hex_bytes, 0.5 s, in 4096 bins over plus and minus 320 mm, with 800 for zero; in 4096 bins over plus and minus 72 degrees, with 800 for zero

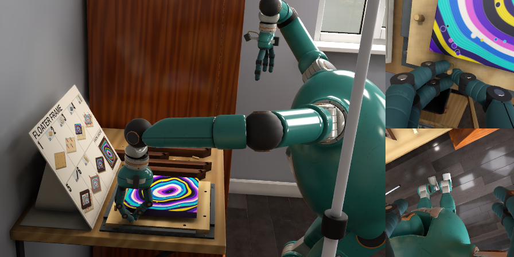R 276 453 1749, 0 100 0, 41 0 91, 113, tips 0 -65 145, 12 64 147, -12 65 146. L -123 692 1134, -7 100 4, 99 6 16, 0, tips 0 8 145, 12 -8 147, -12 -2 145. Base. Camera 736, 2 36 93, 100 -5 0

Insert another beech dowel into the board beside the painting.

8008008008008008001BD800800800800800800800800800800800806800800800FFF80080C8078007F4806800800800800800800
